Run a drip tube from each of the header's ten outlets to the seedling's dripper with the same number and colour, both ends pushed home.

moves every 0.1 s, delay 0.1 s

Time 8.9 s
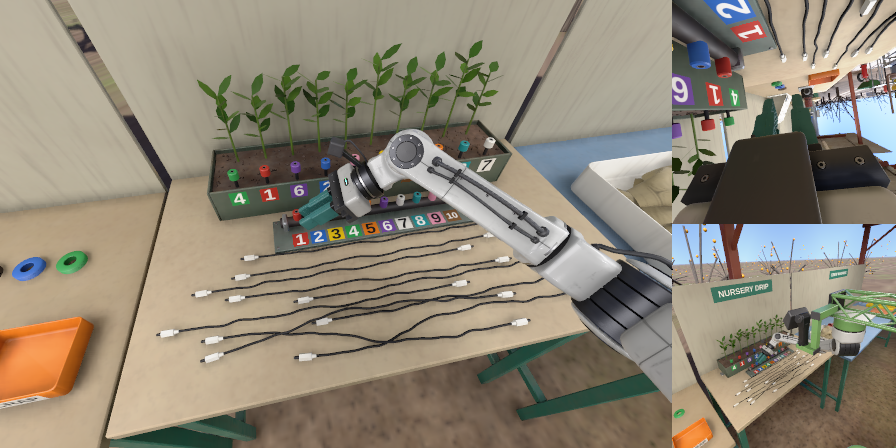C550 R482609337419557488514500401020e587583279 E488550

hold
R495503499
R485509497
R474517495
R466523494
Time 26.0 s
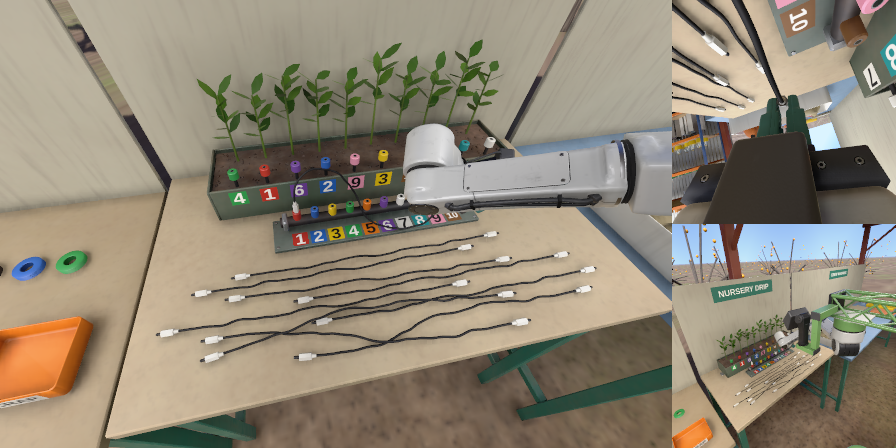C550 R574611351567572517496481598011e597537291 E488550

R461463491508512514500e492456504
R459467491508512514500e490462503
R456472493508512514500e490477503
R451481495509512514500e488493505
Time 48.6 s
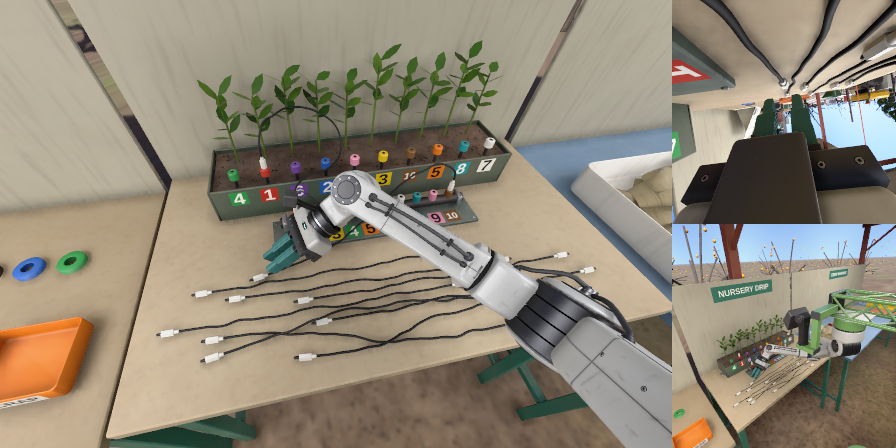C550 R460630321424557470536500407019e568592278 E488550

R484510494500501500500e491503500
R491508497e494502499
R496504501
R497502504
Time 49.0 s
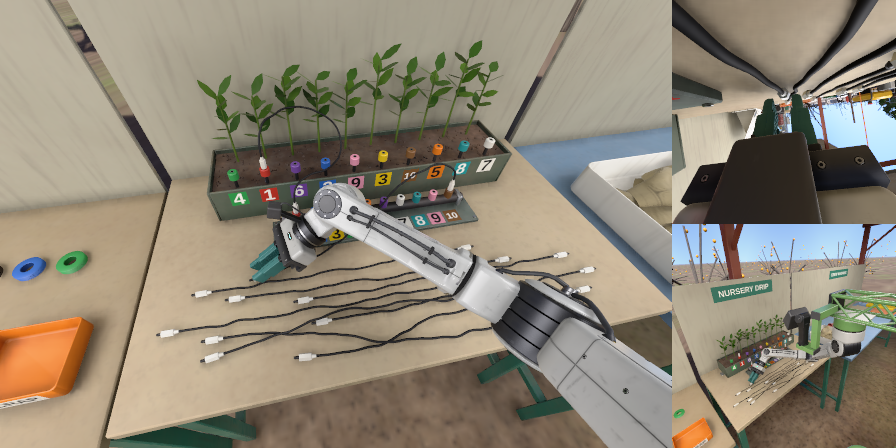C550 R457633320424557471536500407019e565593279 E488550

R498501506
R498501506
R499503504
R500506501
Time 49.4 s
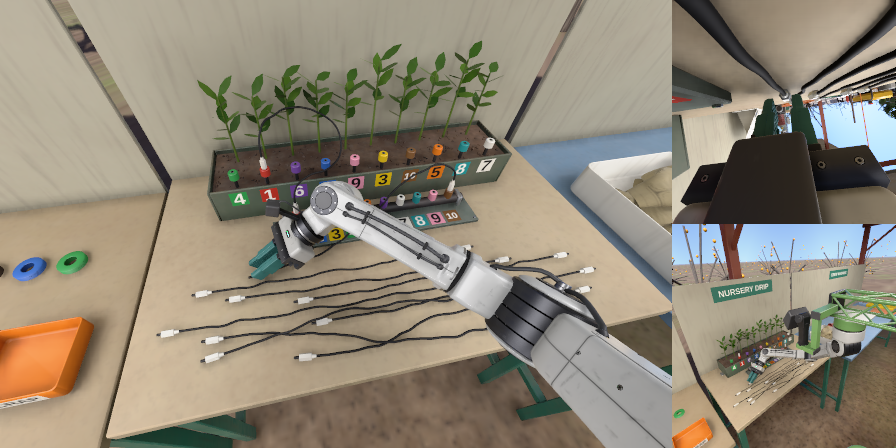C550 R456633322423557470536500407019e563592280 E488550

hold
hold
hold
R500500500500500500481
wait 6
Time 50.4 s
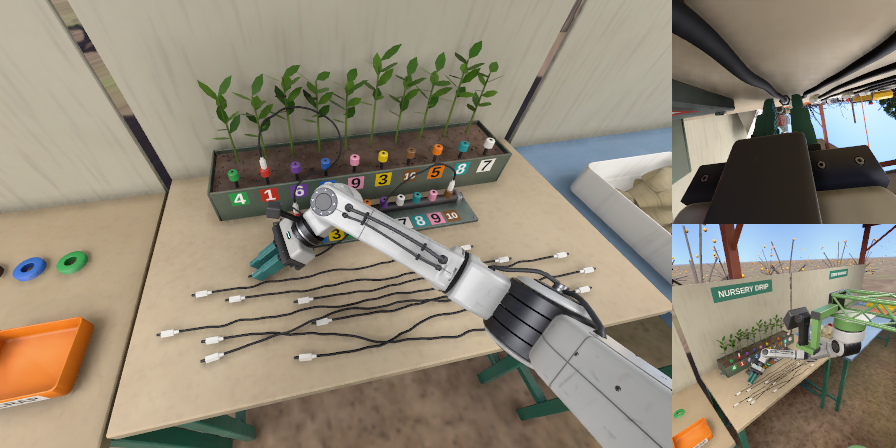C550 R456634322423557471536500407019e562592279 E488550

hold
hold
hold
R500497499
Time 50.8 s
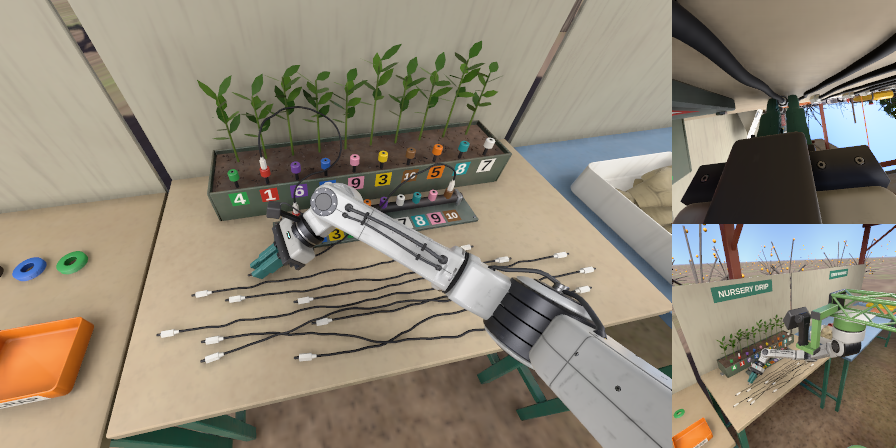C550 R456634322423557471536500407011e562592279 E488550

R501493499501499500500
R505484500503498499500
R511474501505496497500
R518467502508494495500
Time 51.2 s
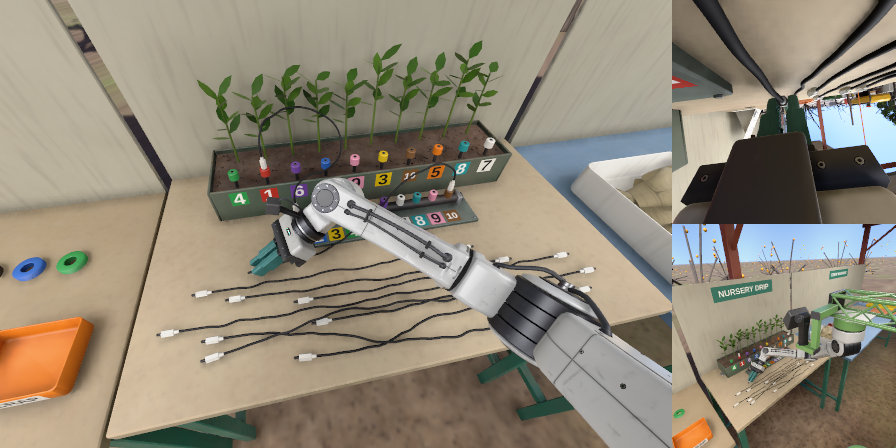C550 R458628322425560471538503408011e565591280 E488550

R525463503512491493500e521476513
R529461504514489492500e523472515
R531461504515489492500e522471514
R530461504514489492500e520470512
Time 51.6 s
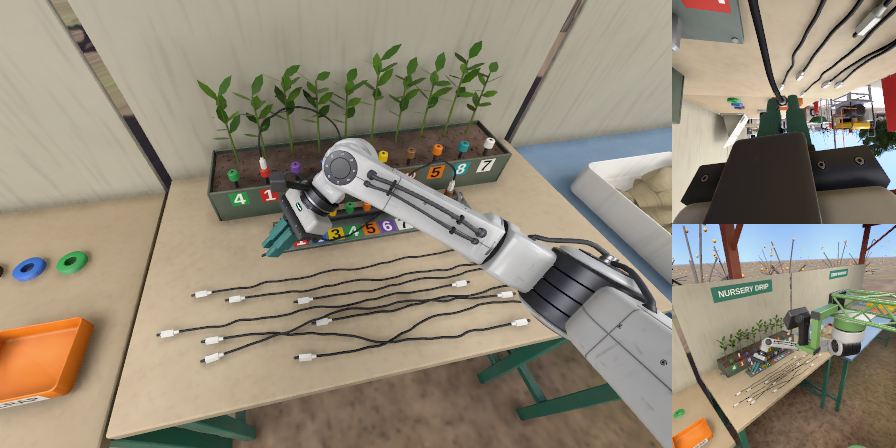C550 R470612324436573474552515416011e574580286 E488550

R531461504514489492500e519469511
R531463506514489492500e519468510
R533467508515489492500
R536473512515489491500
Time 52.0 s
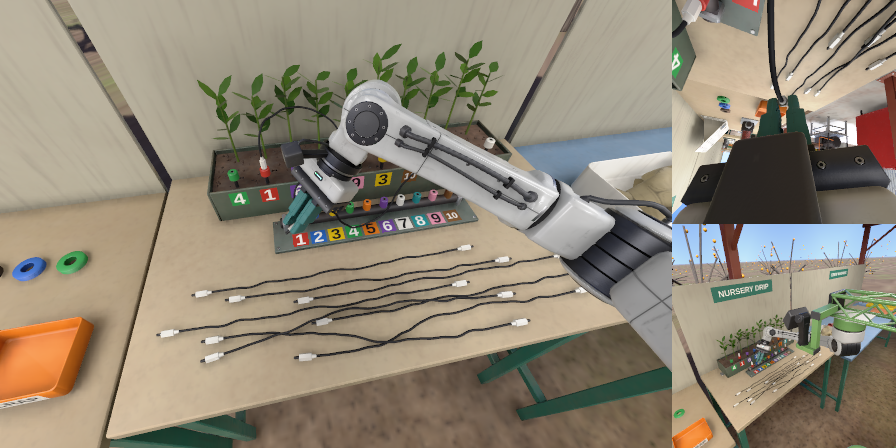C550 R483597326449584482566525429011e583567290 E488550

R539481517515489491500
R542486522514489492500
R544490524514489492500e520480498
R544492525515489491500e521480496
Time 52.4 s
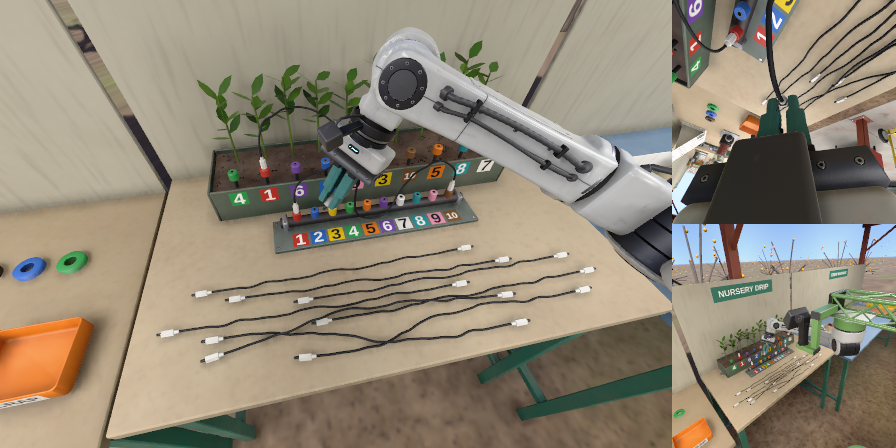C550 R500591335461592494580530447011e591558290 E488550

R544492525515489491500e521483494
R544492524515489492500e520486493
R544492525515489492500e521488491
R544491525515489491500e520488491
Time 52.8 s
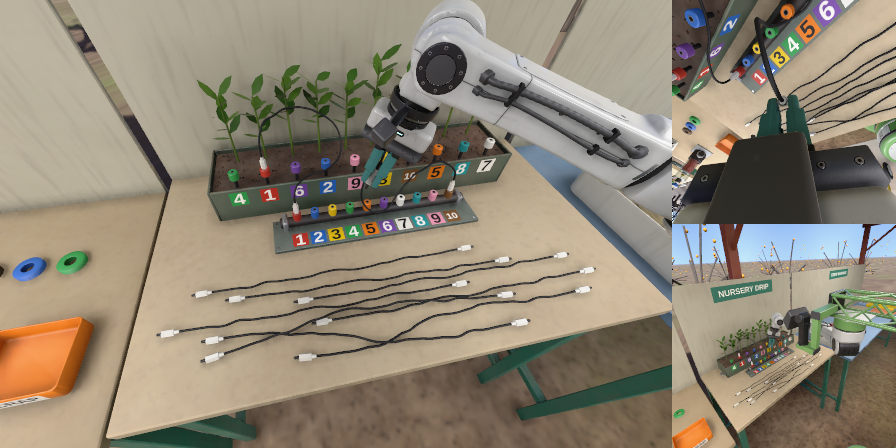C550 R519588345472596509590529468011e600552287 E488550

R543491525515489491500e520488490
R543491525515490492500
R543490526515490492500
R540493527515489492500
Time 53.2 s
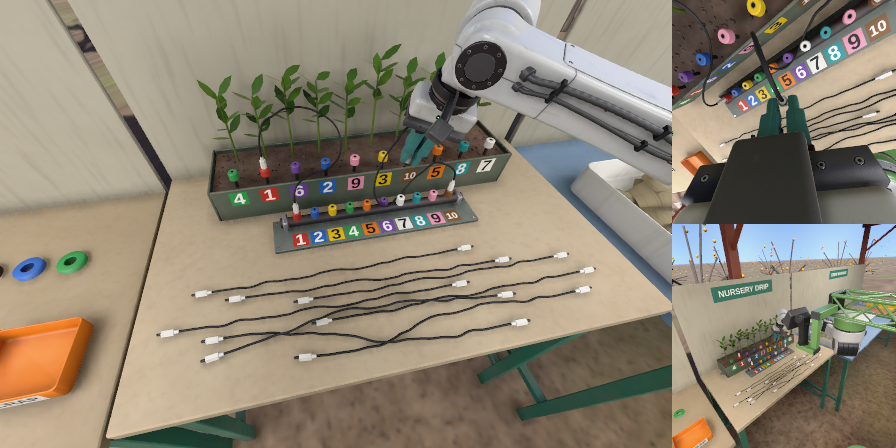C550 R539583358482594529597521491011e608548282 E488550

R533498528515489492500e513498490
R522506531514490492500e505500496
R510514536514491492500e496506502
R500520538513491493500e488511507
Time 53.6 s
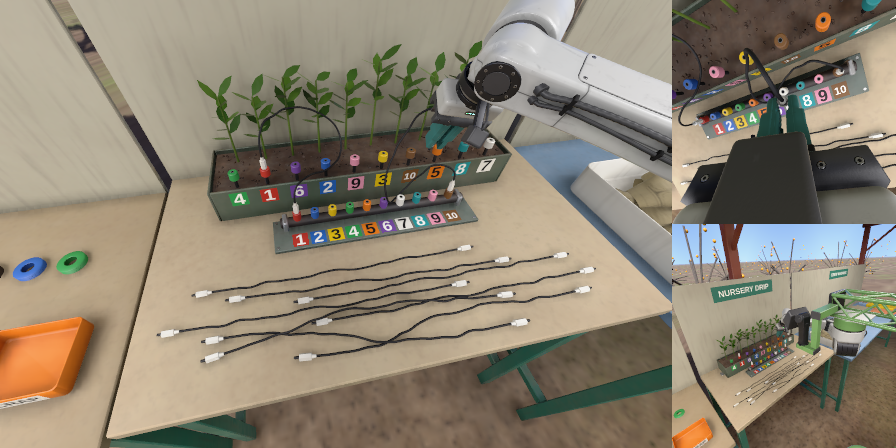C550 R547586369487589543599512507011e610549280 E488550

R495523537512492494500e484514509
R493523534510493495500e483513509
R493521529508495496500e484512508
R495516521506496498500e488509506
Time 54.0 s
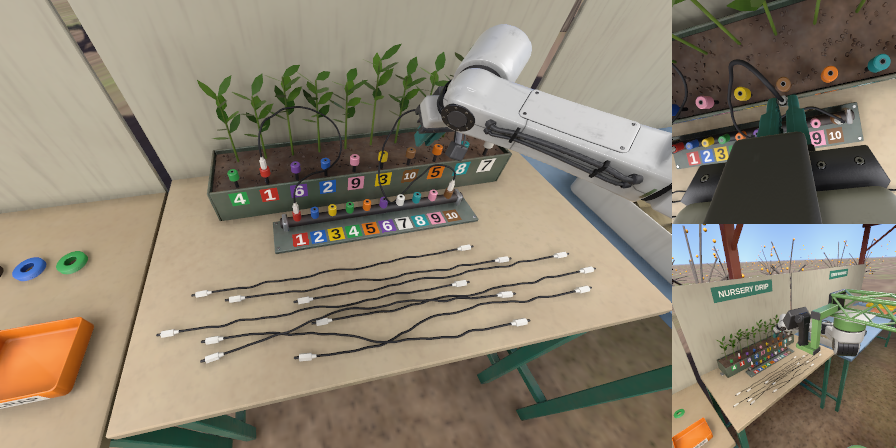C550 R545596385489583554598501519011e603554284 E488550

R496511514503498499500
R498506507
R498502502501500500500
R499500500
